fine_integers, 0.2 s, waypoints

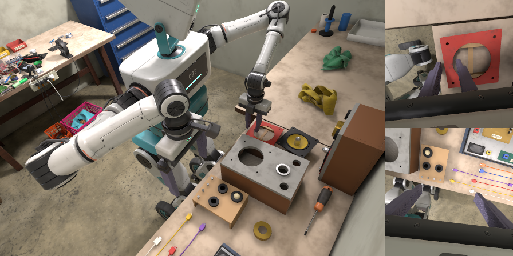R 335 -310 297, 0 0 -100, 0 -100 0, 128. L 323 163 24, 0 0 -100, 100 -5 0, 35. Base. Camera 607 -577 853, -46 52 -72, 82 55 -12
33469,-31012,29713,-31413,-8,-3,12800,32337,16332,2416,-22790,-21602,-40,3511,0,0,0

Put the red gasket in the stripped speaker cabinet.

33465,-31016,29712,-31411,-6,1,12800,32314,16340,2435,-22799,-21593,-45,1011,3,-2,-2
